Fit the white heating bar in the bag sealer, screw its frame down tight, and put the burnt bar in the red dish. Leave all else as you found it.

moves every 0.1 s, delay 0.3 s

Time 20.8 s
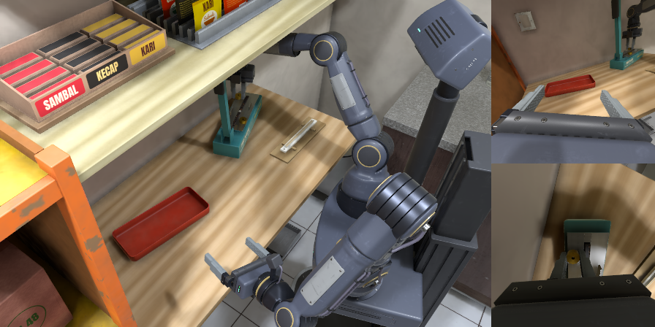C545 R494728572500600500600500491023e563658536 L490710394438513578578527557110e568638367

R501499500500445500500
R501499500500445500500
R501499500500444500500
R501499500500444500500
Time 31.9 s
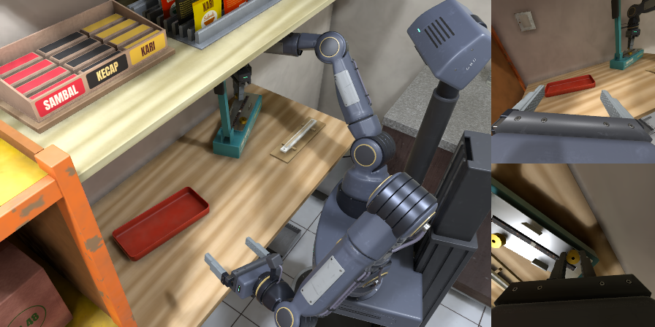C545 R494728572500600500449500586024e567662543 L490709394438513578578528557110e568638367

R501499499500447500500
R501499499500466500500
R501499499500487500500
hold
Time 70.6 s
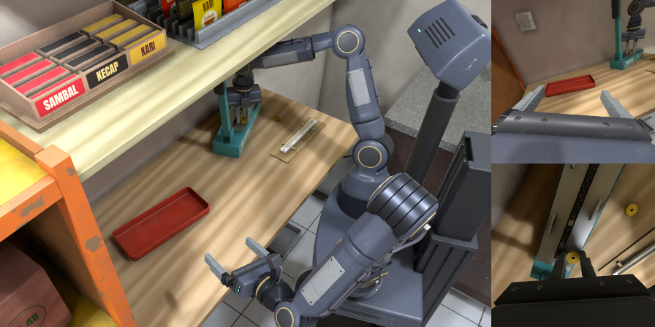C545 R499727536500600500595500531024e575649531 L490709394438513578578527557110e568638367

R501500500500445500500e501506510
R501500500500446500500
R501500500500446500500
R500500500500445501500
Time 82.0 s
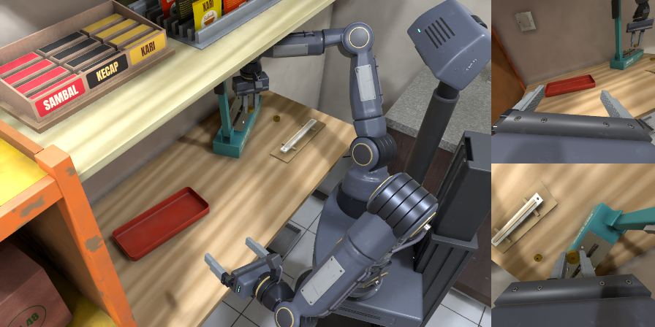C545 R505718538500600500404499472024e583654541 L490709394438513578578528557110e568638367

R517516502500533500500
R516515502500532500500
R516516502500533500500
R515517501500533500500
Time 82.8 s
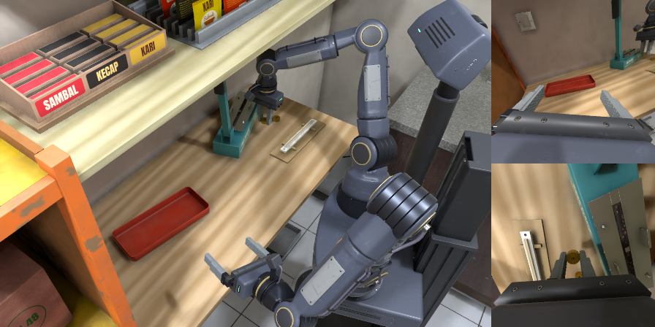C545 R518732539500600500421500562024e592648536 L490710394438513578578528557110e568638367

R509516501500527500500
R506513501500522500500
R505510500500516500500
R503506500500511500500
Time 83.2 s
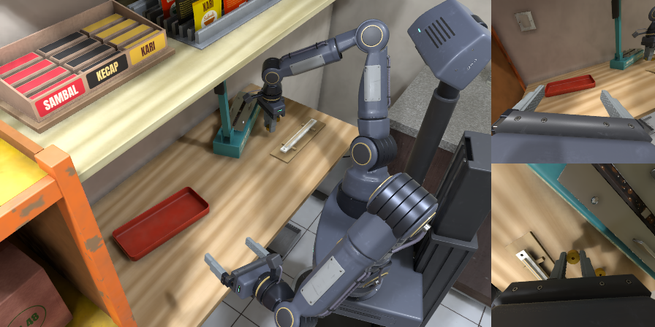C545 R523740540500600500457500590024e593647534 L490710394438513578578528557110e568638367

R502502500
hold
hold
R500502500
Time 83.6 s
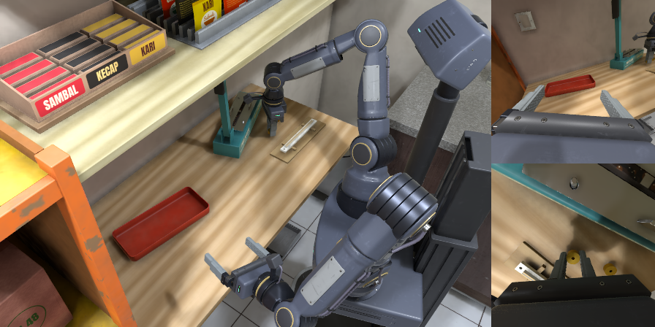C545 R524744540500600500477500597024e592647534 L490710394438513578578528557110e568638367

R500505500
R501506500
R501505500500500500518
hold
hold
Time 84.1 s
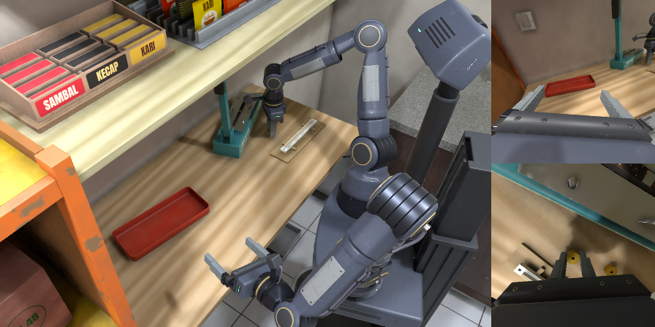C545 R524745540500600500477500597024e592648535 L490710394438513578578528557110e568638367

hold
hold
hold
hold
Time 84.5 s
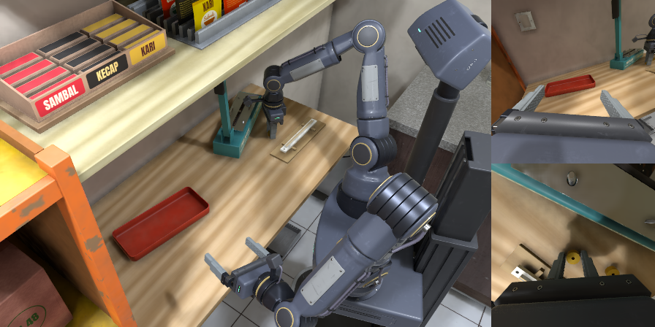C545 R524746540500600500477500597038e591648535 L490710394438513578578528557110e568638367

hold
R501492499
R501484499500501500480
R501480500501505499500
R502481500500510498500
R501482501499518495500
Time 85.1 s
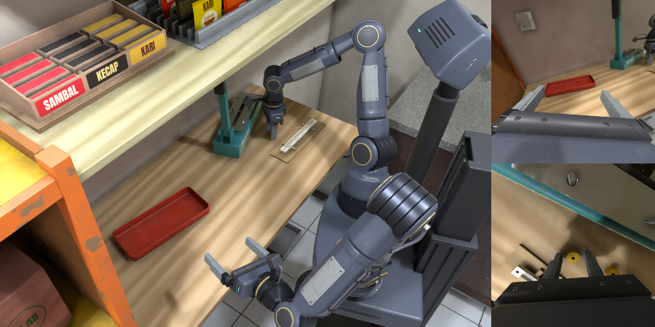C545 R524745540500600500477501597042e592648535 L490710394438513578578528557110e568638367

R498483503497525493500e492505506
R494485506495530492500e488508511
R493486509493530493500
R491486509492531493500
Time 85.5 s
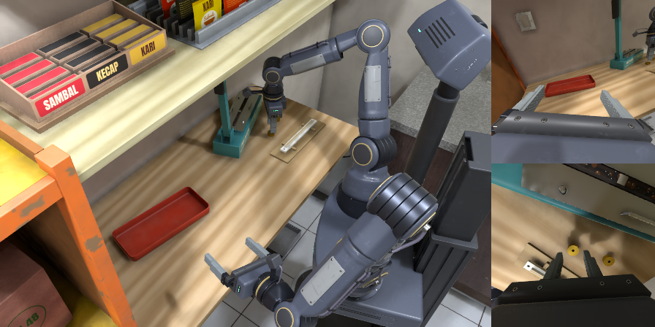C545 R524738541503600499491501600032e593646533 L490709394438513578578528557110e568638367

R491487509492530493500
R490487509492530493500
R490486509492531493500
R489486509492531493500
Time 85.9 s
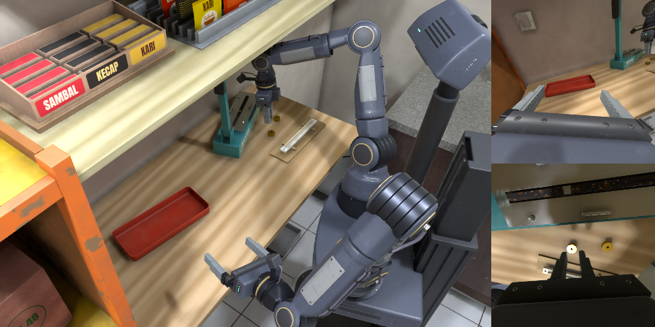C545 R521731544512598487534509593022e587650537 L490709394438513578578528557110e568638367

R489486509492531493500
R489486509492530493500
R488486509492531494500
R487485509493531494500
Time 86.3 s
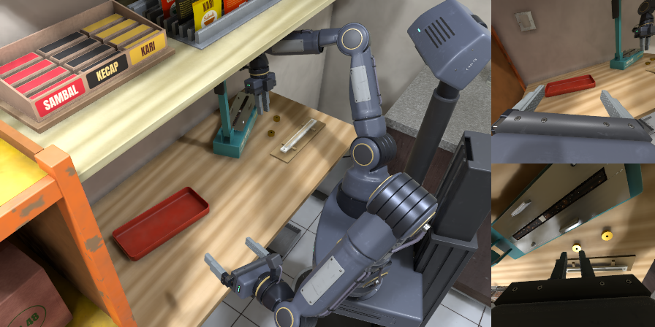C545 R516726548512595470572513568022e581654540 L490710394438513578578528557110e568638367

R488486510493531493500
R488486509492530493500e496508508
R489488509492529494500
R491492507493526496500
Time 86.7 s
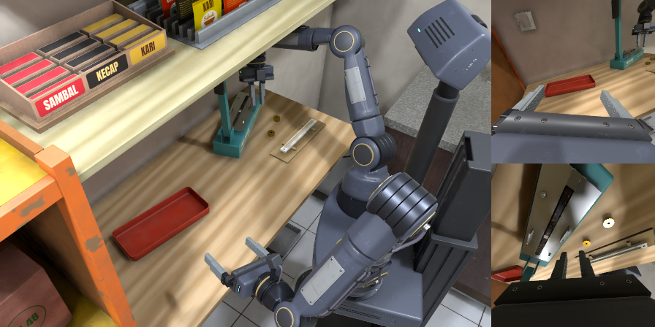C545 R511720552504590456595510529022e578657543 L490709394438513578578528557110e568638367

R493498504494521498500
R496502501496515499500
R499503500497510500500
R500502500
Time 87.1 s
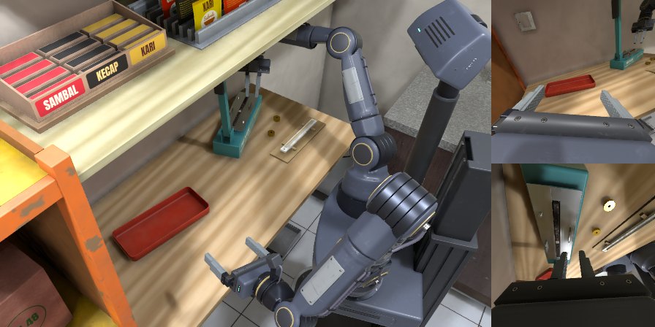C545 R506716555492584447599502487022e577659545 L490709394438513578578528557110e568638367

hold
hold
hold
hold
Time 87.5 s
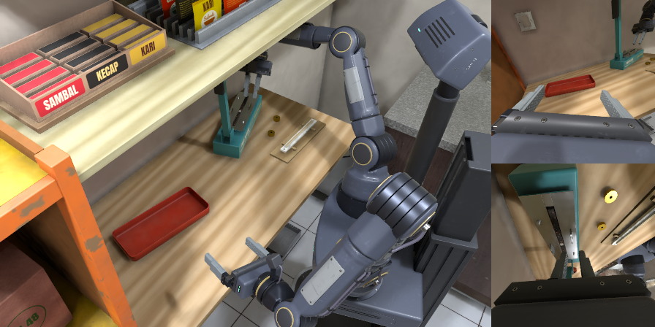C545 R505717556484582445596500472022e579658545 L490709394438513578578528557110e568638367

hold
hold
R501499499500501500500
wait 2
R501499500
hold
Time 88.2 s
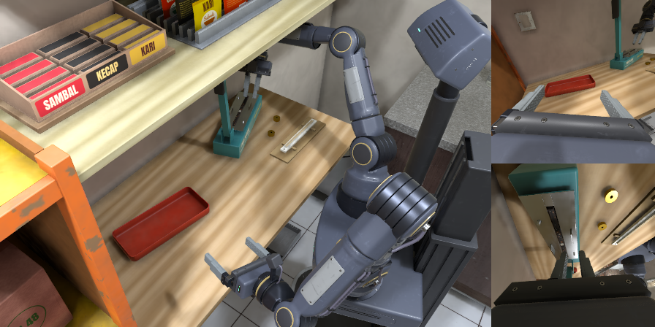C545 R504717556483582445596500472022e579658545 L490709394438513578578528557110e568638367

R501501500
R501507500500499500500
R501514500
R501519500
R501520499
R501517499
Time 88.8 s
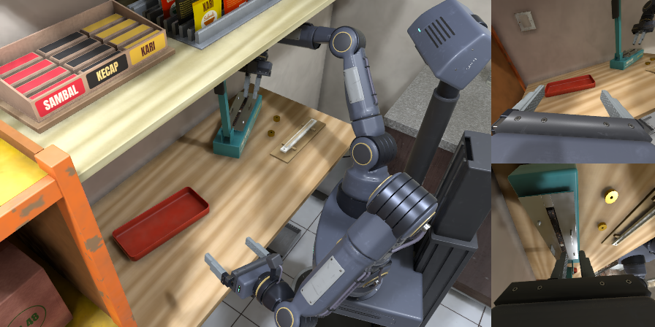C545 R504718556484582445596500472022e579659545 L490709394438513578578528557110e568638367

R501511499
R501505500
hold
hold
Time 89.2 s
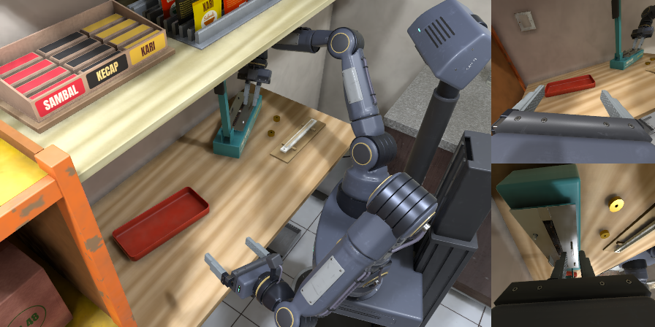C545 R505726556484582445596500472022e578660547 L490709394438513578578528557110e568638367

R501499499500500500478
hold
hold
hold
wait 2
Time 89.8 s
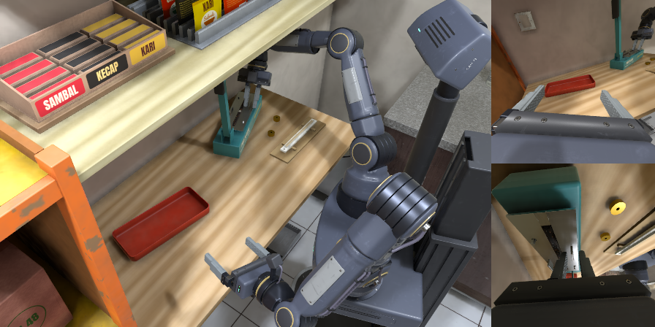C545 R505727556484582445596500472022e578660547 L490709394438513578578528557110e568638367

hold
hold
R500491500
R500483500
R501475499
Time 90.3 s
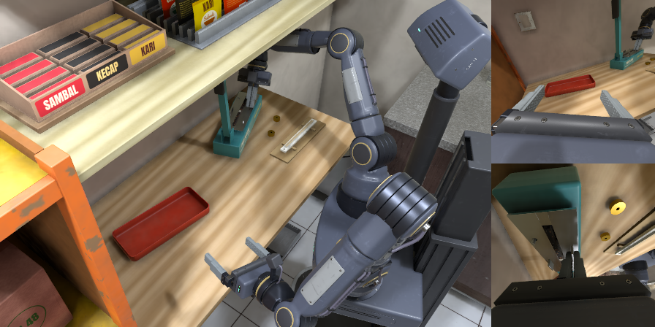C545 R505727556484582445596500472003e578660547 L490709394438513578578528557110e568638367

R503472498
R511471496500500501500
R522474491
R534482482
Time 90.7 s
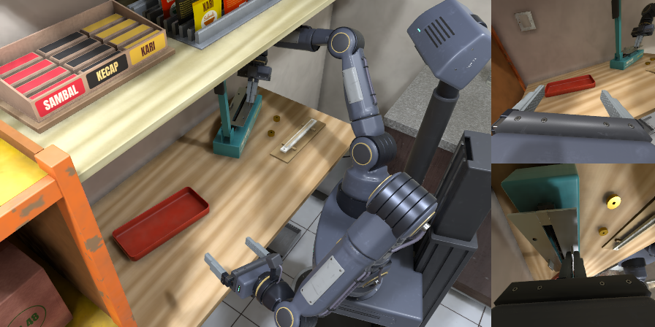C545 R505721556484582445596500472003e578659546 L490709394438513578578528557110e568638367

R538492473
R527502461
R510509453
R499512448
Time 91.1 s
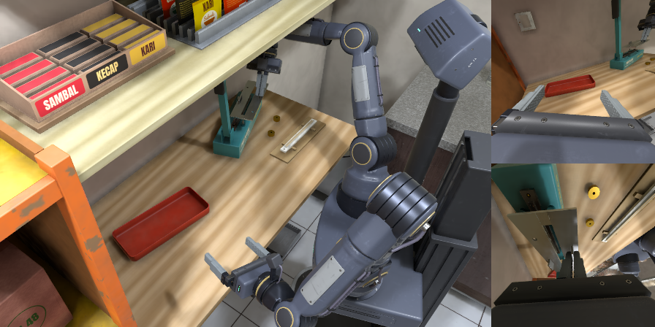C545 R515712551484582445596500472003e586652540 L490709394438513578578528557110e568638367

R497512448
R497512449
R496512449
R496512448
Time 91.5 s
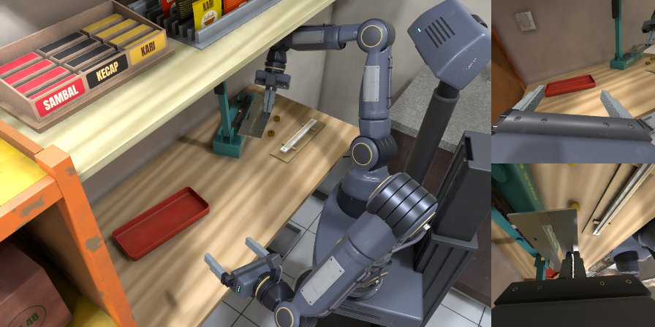C545 R519717531484582445596500472003e595645531 L490710394438513578578527557110e568638367

R496512448
R497513449
R497515451
R498520452e489504506
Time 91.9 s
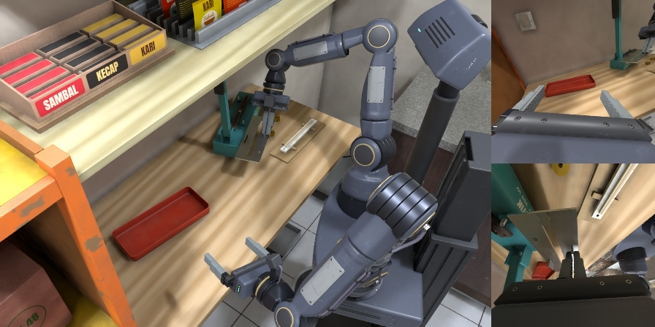C545 R517723510484582445596500472003e596643527 L490710394438513578578528557110e568638367

R499525457e484506508
R501526467
R501524475
R502519484
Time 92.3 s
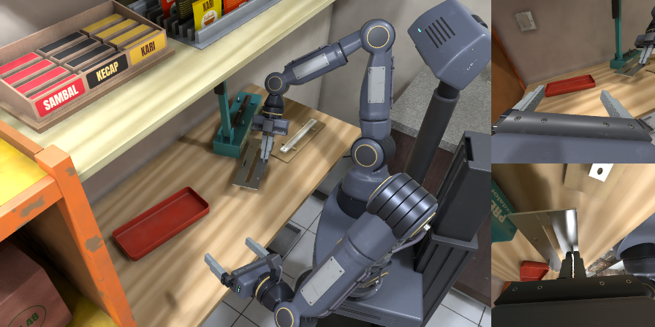C545 R516731489484582445596500472003e594643527 L490710394438513578578527557110e568638367

R502512491
R502505496
hold
hold
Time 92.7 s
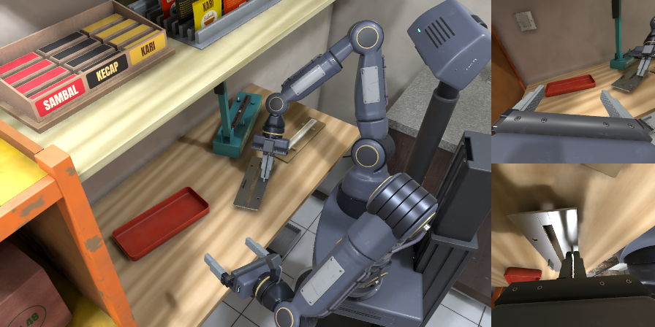C545 R516740480484582445596500472003e586645530 L490710394438513578578527557110e568638367

R500498500
hold
R501501500
R501505501
R501507501
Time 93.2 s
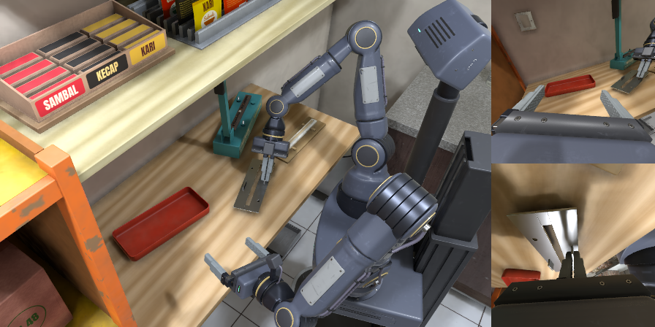C545 R516741479484582445596500472003e585646530 L490710394438513578578527557110e568638367

R500506500
R500504499500500500519
hold
R502500500
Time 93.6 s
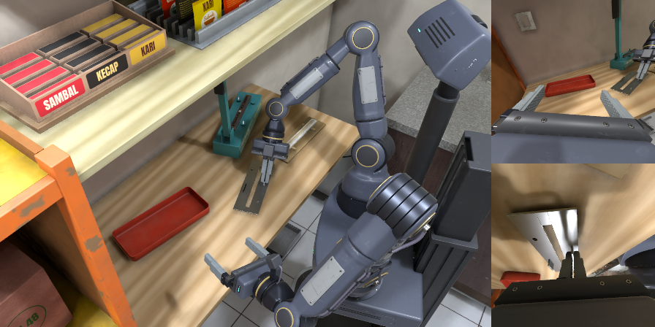C545 R516744479484582445596500472003e584647531 L490710394438513578578527557110e568638367

hold
hold
hold
hold
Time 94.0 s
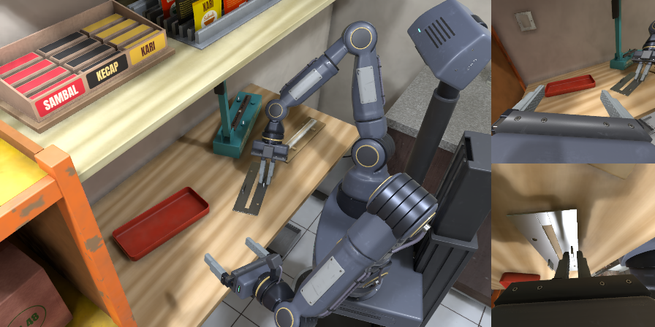C545 R516745479484582445596500472020e583647531 L490710394438513578578528557110e568638367

hold
R501492500
R501485500
R501479500
R500479502500500500516
R498481511
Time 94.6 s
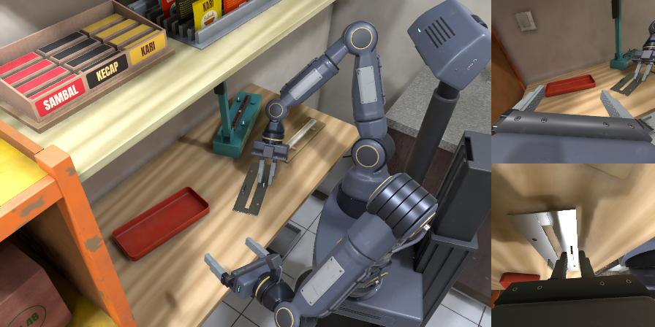C545 R516744479484582445596500472022e583647531 L490710394438513578578527557110e568638367

R495484522
R492485534
R489485543
R488486547
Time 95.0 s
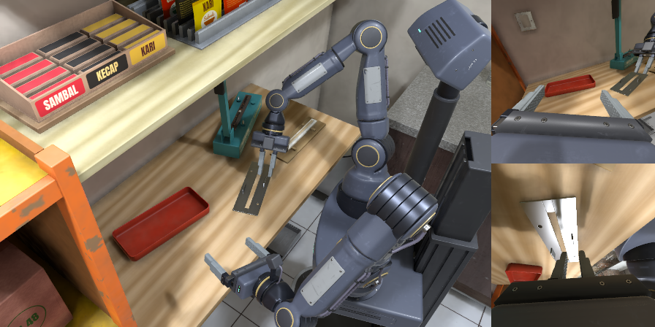C545 R516736481484582445596500472022e589644528 L490710394438513578578527557110e568638367

R488486549
R489487547
R489487547
R488487548e492511515
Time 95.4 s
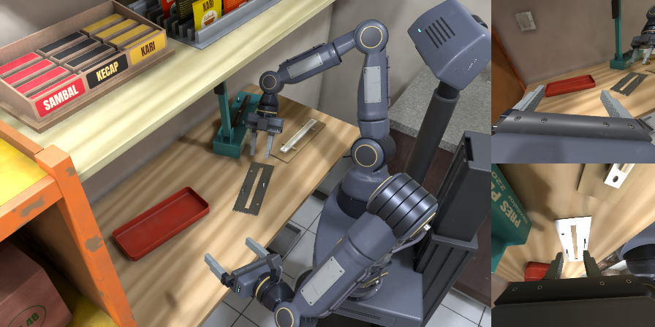C545 R511729497484582445596500472038e590645530 L490710394438513578578527557110e568638367

R488487548
R489487547
R488487546
R488491547
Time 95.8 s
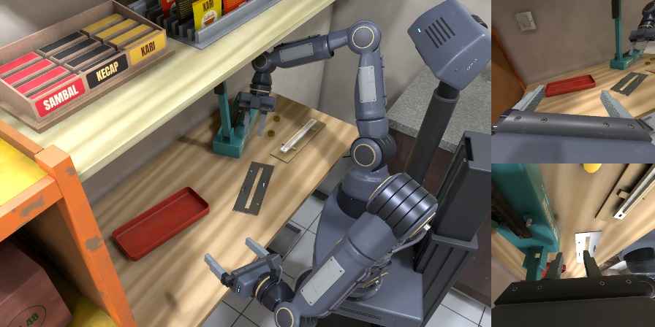C545 R506724517484582445596500472038e587648534 L490710394438513578578527557110e568638367

R489495545500500501500
R491499539
R492501532
R495502521
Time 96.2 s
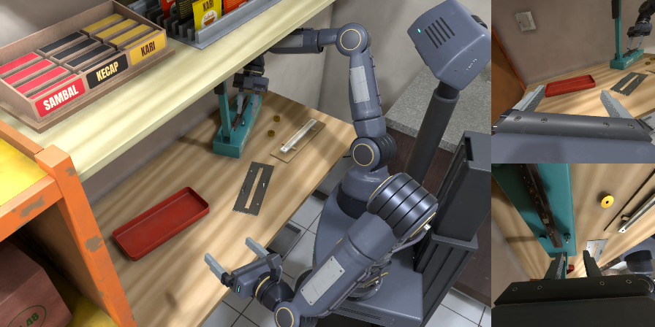C545 R500719537484582445596500472038e581654541 L490710394438513578578528557110e568638367

R497502514
R499501507
hold
hold
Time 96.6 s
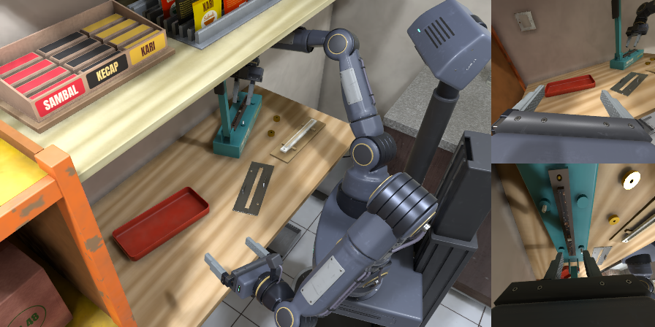C545 R497720551484582445596500472038e574661546 L490710394438513578578528557110e568638367

hold
hold
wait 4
R501507499
R501514499
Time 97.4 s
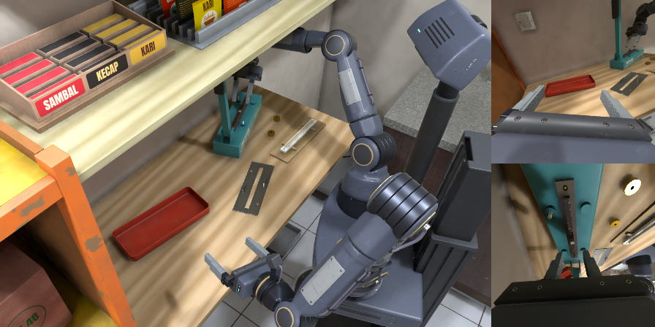C545 R496720553484582445596501472038e573662547 L490709394438513578578528557110e568638367

R501520499
R500520500
R500517499
R501511499
hold
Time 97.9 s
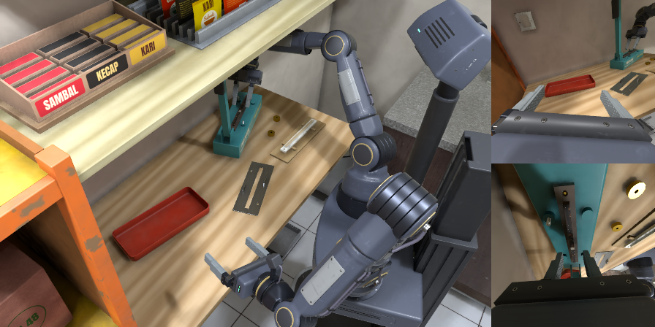C545 R496725553484582445596501472038e573663547 L490709394438513578578528557110e568638367

R501501500
hold
R501499500500500499480
hold
